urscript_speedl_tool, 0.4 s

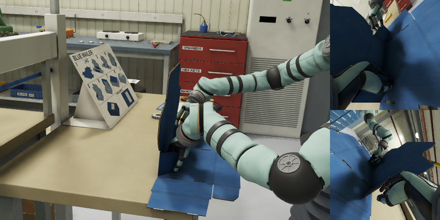R 70 407 1138, -39 87 -32, -39 -47 -80, 7, tips 13 30 105, 18 49 105, 3 49 105. L 47 439 895, -14 99 -5, 43 1 -90, 0, tips 14 -34 104, 18 -44 105, 3 -43 104. Base. Camera 1255, 1 29 96, 100 -4 0

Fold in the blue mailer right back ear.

speedl(in_tool([0.107, 0.066, 0.011, 0.81, -0.10, -0.29]), a=5) # right
rq_move(233) # right
set_thumb([0.000, 0.000, 0.000]) # right
set_index([0.000, 0.000, 0.000]) # right
set_middle([0.000, 0.000, 0.000]) # right
speedl(in_tool([0.001, 0.000, -0.001, 0.00, 0.00, 0.00]), a=5) # left
rq_move(255) # left
set_thumb([0.000, 0.000, 0.000]) # left
set_index([0.000, 0.000, 0.000]) # left
set_middle([0.000, 0.000, 0.000]) # left
set_base([0.000, 0.000, 0.002])
